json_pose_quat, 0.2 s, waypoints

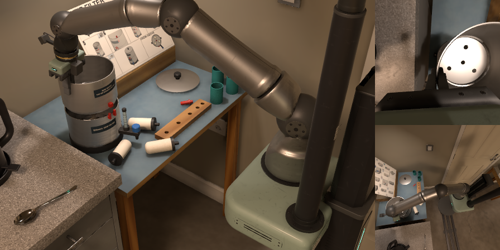R 720 163 1030, 14 2 -99, 17 -99 0, 4. Base. Camera -284 891 1809, 48 -63 -61, -80 -60 -1
{"arm": {"position": [0.720, 0.163, 1.030], "rotation": [0.007, -0.994, -0.085, -0.070], "gripper": 0.004}, "base": [0.000, 0.000, 0.000]}

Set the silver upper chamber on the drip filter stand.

{"arm": {"position": [0.719, 0.163, 1.015], "rotation": [-0.004, -0.993, -0.089, -0.072], "gripper": 0.000}}
